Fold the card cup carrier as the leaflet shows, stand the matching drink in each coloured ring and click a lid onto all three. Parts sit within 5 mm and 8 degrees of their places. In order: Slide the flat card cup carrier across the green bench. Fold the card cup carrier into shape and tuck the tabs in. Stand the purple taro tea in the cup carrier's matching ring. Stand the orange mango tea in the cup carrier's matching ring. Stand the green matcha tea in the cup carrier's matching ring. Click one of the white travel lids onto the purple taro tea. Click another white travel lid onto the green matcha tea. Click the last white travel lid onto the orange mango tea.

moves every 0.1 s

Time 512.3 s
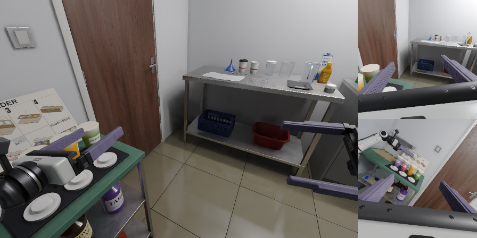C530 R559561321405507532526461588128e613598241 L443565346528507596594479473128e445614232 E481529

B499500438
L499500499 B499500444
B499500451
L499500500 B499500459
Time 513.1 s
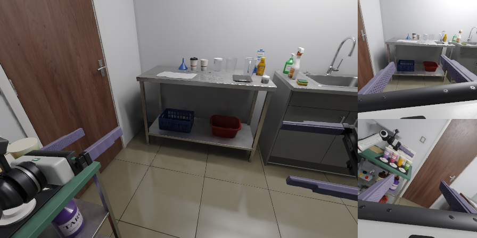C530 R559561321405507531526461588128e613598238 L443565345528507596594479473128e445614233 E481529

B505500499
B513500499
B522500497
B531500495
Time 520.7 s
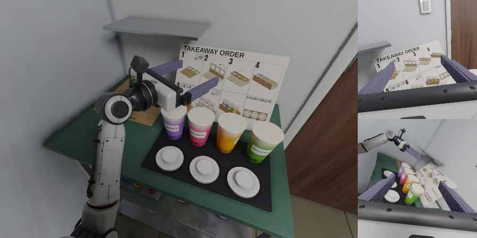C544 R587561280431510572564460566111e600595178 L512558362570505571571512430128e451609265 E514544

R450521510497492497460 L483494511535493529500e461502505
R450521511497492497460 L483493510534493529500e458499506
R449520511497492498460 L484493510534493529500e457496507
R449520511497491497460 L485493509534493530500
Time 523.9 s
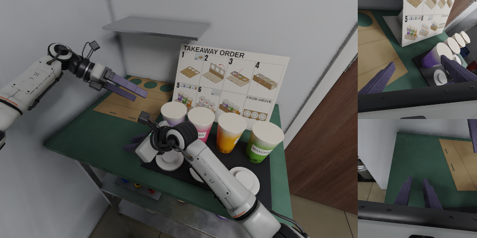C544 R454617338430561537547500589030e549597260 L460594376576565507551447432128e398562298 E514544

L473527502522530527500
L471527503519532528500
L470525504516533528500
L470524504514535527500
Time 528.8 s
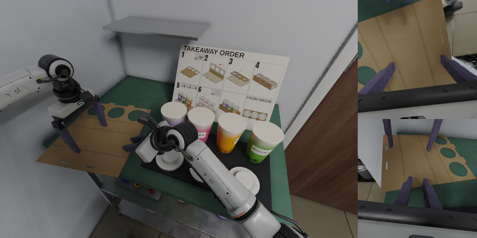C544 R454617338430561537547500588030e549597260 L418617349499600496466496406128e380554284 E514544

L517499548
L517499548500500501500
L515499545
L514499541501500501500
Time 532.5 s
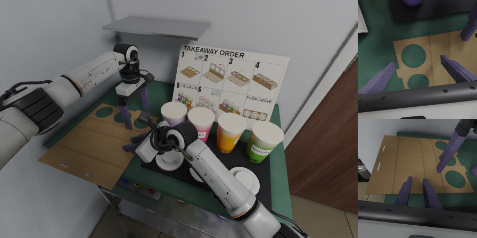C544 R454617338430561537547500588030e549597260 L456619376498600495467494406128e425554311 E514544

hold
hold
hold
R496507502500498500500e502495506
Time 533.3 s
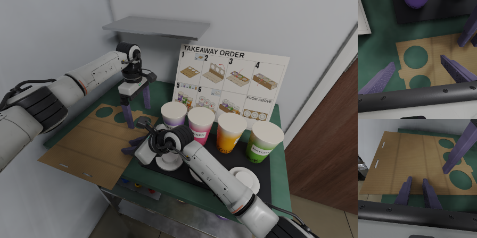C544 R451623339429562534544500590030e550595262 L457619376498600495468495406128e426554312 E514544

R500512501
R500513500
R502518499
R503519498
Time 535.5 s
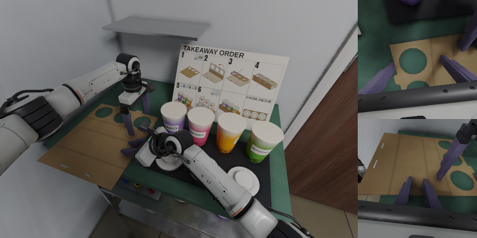C544 R450624340427558536544500590030e550596261 L456627374499600497468496405128e422559310 E514543

L497495495
L498488496
L498481495
L497474493
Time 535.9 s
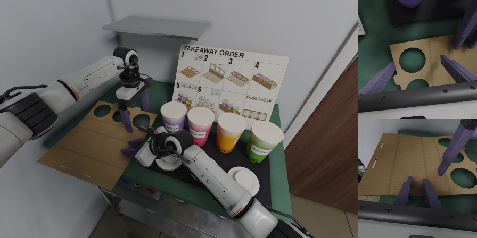C544 R450625340427558536544500590030e550596261 L455620373498600497468496405128e420557310 E514544

L496470490
L495469487
L495474489
L501496503
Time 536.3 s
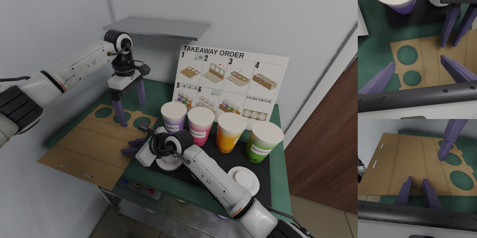C544 R450625340427558536544500590030e550596261 L454608369498600496468496406128e415553310 E514544

L506521517
L507536520
L505539516
L502532509
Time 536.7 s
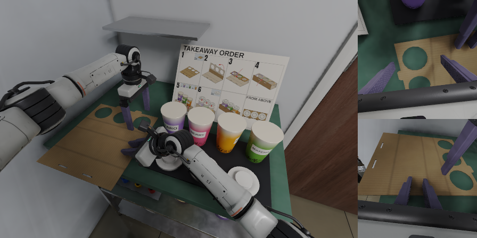C544 R450625340427558536544500590030e550596261 L456622376498600495468494406128e425555312 E514543

L500522504
L498511498
L497501492
L497489493
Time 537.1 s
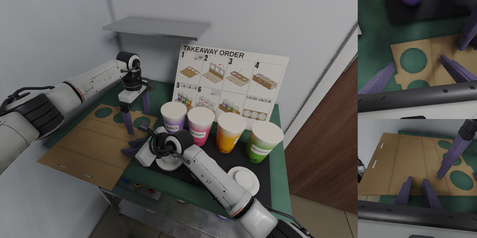C544 R450625340427558536544500590030e550596261 L456625374498600495467495406128e423558311 E514544

L498478495
L498467494
L495462490
L493461485501500499500
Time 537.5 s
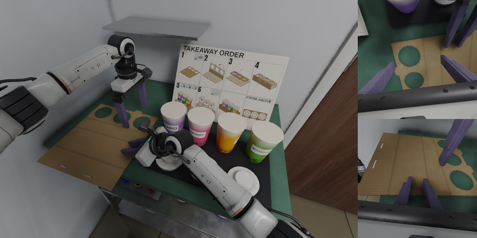C544 R450625340427558536544500590030e550596261 L454610370498600496468496406128e417553310 E514543

L492463479
L490465473501500499500e469486490
L487468469501500499500e465479487
L482474464501500499500e460476481
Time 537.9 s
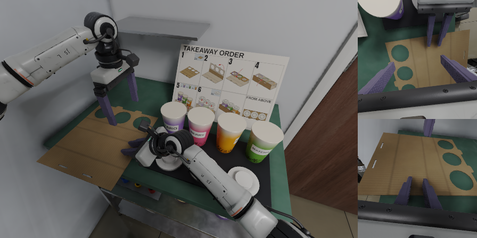C544 R450625340427558536544500590030e550596261 L449594357499600500467500405128e403547305 E514544

L479480462501500499500e461484477
L477486461e465493475
L475492462e467494473
L471500469e468497470
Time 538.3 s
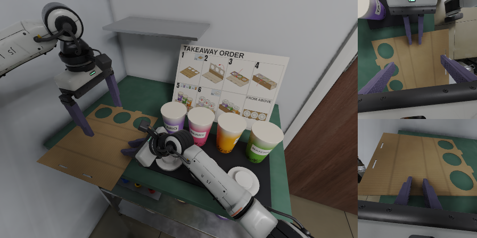C544 R450624340427558536543500590030e550596261 L439588340500600502467502406128e386541293 E514544

L468507475
L471515479499500500500
L476521479501500499500
L483525478506500497500
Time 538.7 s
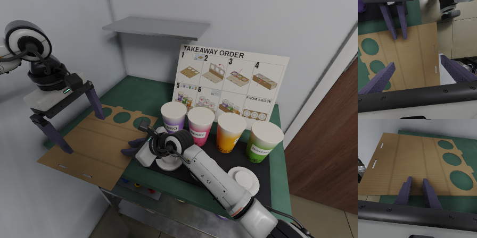C544 R450625340427558536543500590030e550596261 L428595329501600504467504406128e374542279 E514544

L488526478510500496500
L492526483513500496500
L495526489514500495500
L497526493514500494500
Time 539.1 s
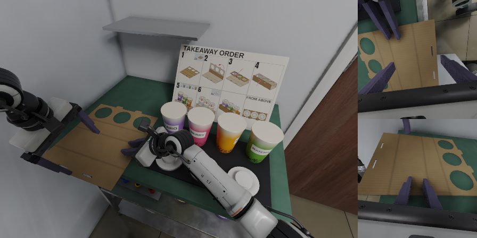C544 R450625340427558536543500590030e550596261 L425606322508597525468526409128e365537258 E514544

L498525496514500494500
L499524499514500495500
L500522500512500495500
L501513500507500497500
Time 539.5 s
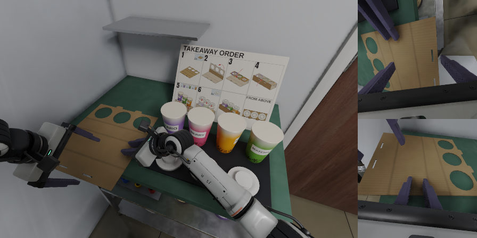C544 R450625340427558536544500590030e550596261 L424616321514589543471545416128e363531245 E514544

L500504501
hold
hold
L504492509499500500500
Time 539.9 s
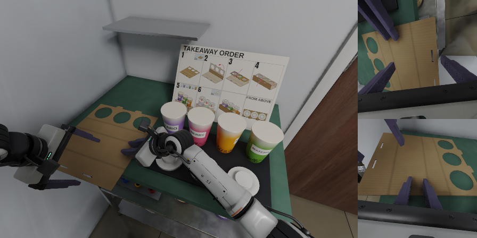C544 R450625340427558536544500590030e550596261 L425616321514589543471545416128e363531244 E514544

L509486517497500500500
L514493525493500502500
L518502532490500504500
L522506537488500504500
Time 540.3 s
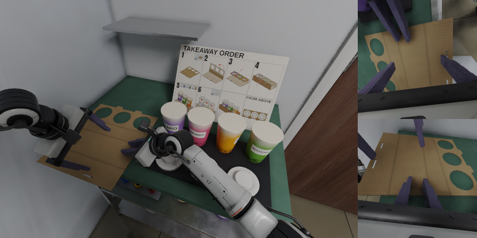C544 R450625340427558536544500590030e550596261 L432613333511594533469534411128e366539260 E514544

L524506540488500504500
L525506540488500504500
L525507541489500504500
L525507541490500504500
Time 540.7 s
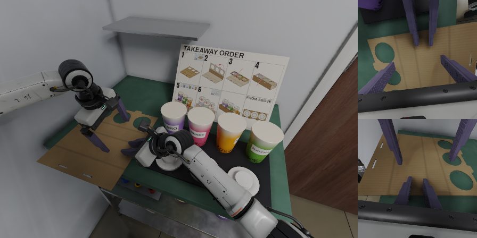C544 R450625340427558536544500590030e550596261 L442616350506599514468515407128e381550287 E514544

L524506540489500505500e552504547
L522506539489499505500e556500542
L521506537490499504500
L518508534493500503500
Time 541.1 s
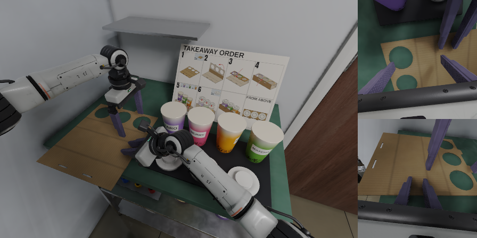C544 R450624340427558536544500590030e550596261 L452617366500600497468497405128e406551306 E514544

L514508532497500502500
L509513526
L505519519
L500517512
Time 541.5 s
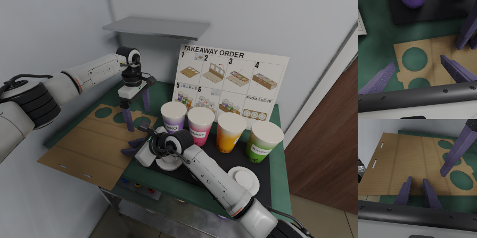C544 R450624340427558536544500590030e550596261 L457623375498600494468494405128e424551312 E514543

L499512505
L498510500
L498511497
L496508494
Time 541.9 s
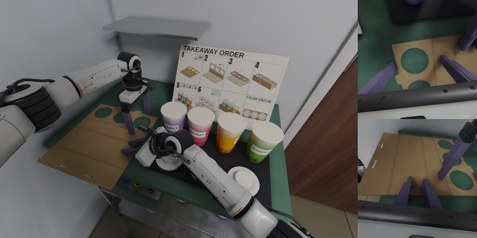C544 R450624340427558536544500590030e550596261 L456627375498600496468495405128e423553312 E514543

L495504491
L496500493
L498495495
L499488496
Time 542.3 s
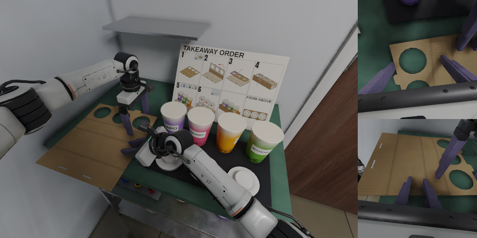C544 R450624340427558536544500590030e550596261 L455625373499600497468497405128e419554310 E514544

L498482495
L497476493
L497471491
L496469488
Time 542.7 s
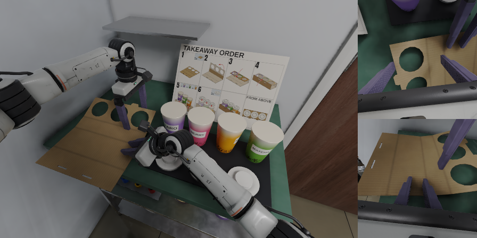C544 R450624340427558536544500590030e550596261 L454613371498600497468497405128e415549310 E514544

L495472487
L499494499
L504517513
L504519514
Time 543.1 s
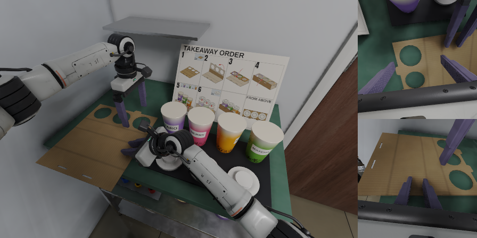C544 R450624340427558536544500590030e550596261 L455612372498600495468495405128e416548311 E514543

L502508506
hold
hold
L501519508
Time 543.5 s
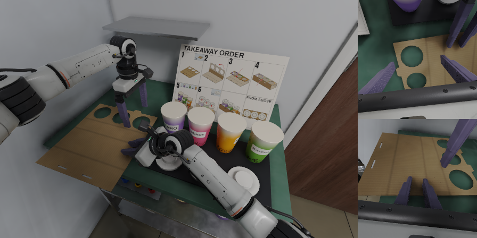C544 R450624340427558536544500590030e550596261 L455614373498600496468495405128e418548311 E514544

L503535512
L503534509
L501522504
L498511497
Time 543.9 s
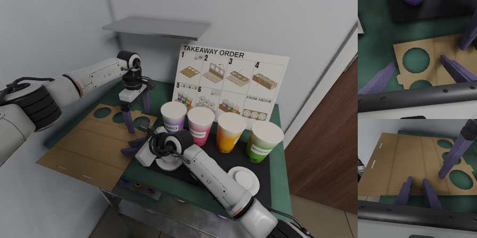C544 R450624340427558536544500590030e550596261 L456626375498600495468495405128e424553312 E514543

L496501492
L497488493
L498477495
L497468493
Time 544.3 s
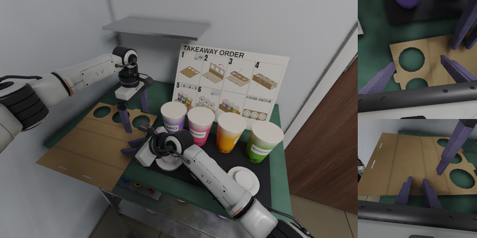C544 R450624340427558536544500590030e550596261 L455619372498600496468495405128e418551311 E514544

L496461490
L494460484500500500500
L492463479501500499500
L490466473501500499500
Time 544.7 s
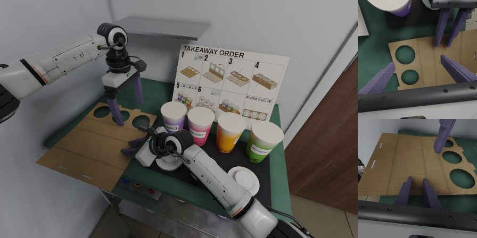C544 R450624340427558536543500590030e550596261 L452601364499600498468498405128e408545308 E514544

L487469468501500499500
L483473464501500499500
L479479462501500499500
L477486462
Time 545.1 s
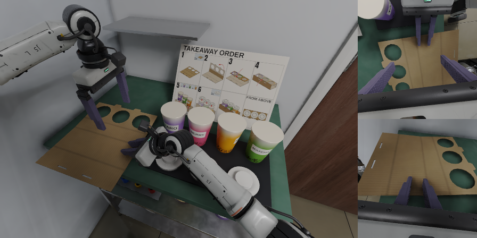C544 R450624340427558536543500590030e550596261 L445590347500600502468502405128e393542299 E514544

L475492463
L471500468
L468507474
L471515478
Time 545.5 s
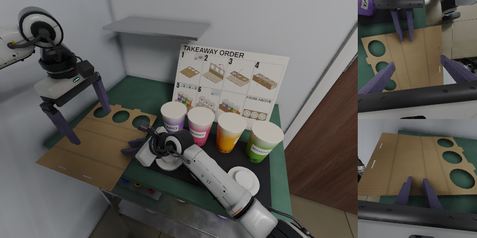C544 R450624340427558536543500590030e550596261 L432590334500600502468501405128e379541286 E514544

L477521479501500499500
L484525478506500498500
L488526478510500496500
L492526483513500495500
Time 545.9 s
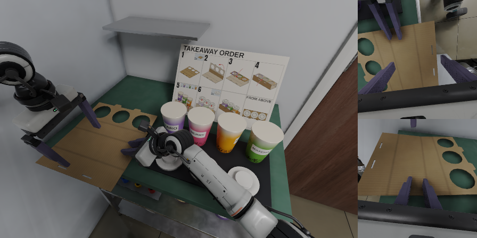C544 R450624340427558536543500590030e550596261 L425601324504599513468514406128e368540268 E514544

L495526489514500495500
L497526493514500495500
L498525496514500494500
L499524499514500494500
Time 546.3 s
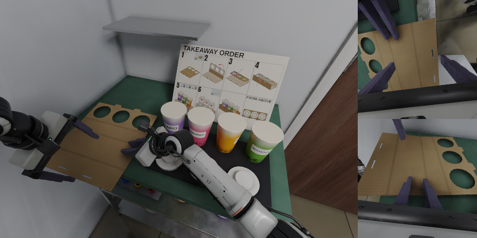C544 R450624340427558536543500590030e550596261 L424612320511593535470537412128e363534249 E514544

L500522500512500495500
L501513500507500497500
hold
L500501501
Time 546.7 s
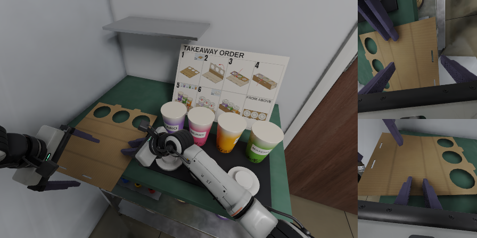C544 R450624340427558536544500590030e550596261 L425616320514589544472546416128e363531243 E514544

hold
L500500503
L504492509499500500500
L509486516497500501500
L514491526493500503500
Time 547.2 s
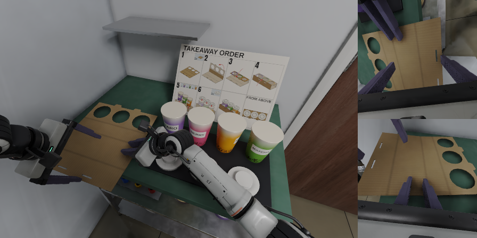C544 R450625340427558536544500590030e550596261 L427612323514590542472544415128e363533247 E514543

L518500534489500504500
L523504539488500504500
L525505541488500504500e531523566
L525504542488500504500e538517562
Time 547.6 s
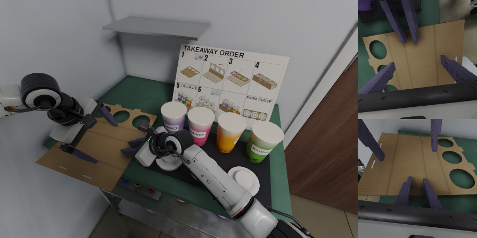C544 R450624340427558536544500590030e550596261 L436613339508596525470526408128e372545275 E514544

L525503543488500504500
L525505542489500504500
L525505541489500504500
L522504538489499505500
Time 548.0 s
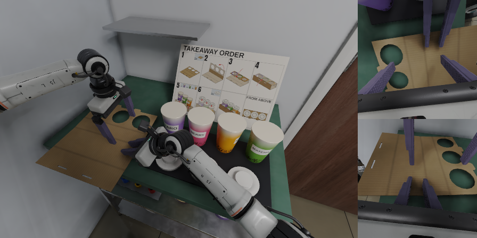C544 R450625340427558536544500590030e550596261 L447614357503600506468507405128e394549299 E514544

L519504535489499505500
L517508535494500503500
L515513535499500501500
L508519527
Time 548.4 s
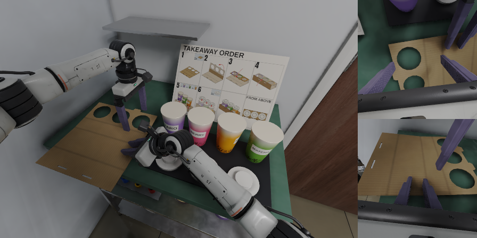C544 R450625340427558536544500590030e550596261 L455617372499600494469494405128e419549311 E514544

L502525515
L498525505
L498518500
L497510496
